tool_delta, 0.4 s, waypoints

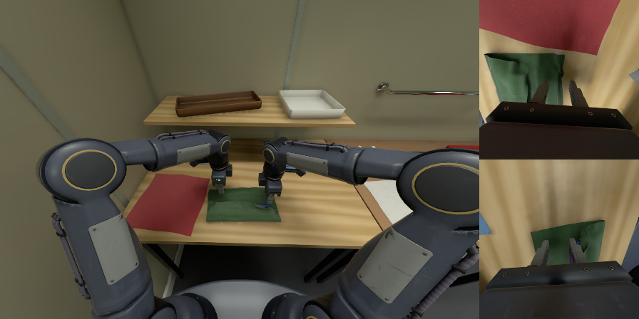R 111 517 363, 0 100 0, 0 0 -100, 40. L -73 521 410, 0 100 0, 0 0 100, 40. Base. Head 0 42. Camera 550, 0 67 74, 100 0 0

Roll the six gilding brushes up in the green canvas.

R500497504 L500500500 B500500500 E500500
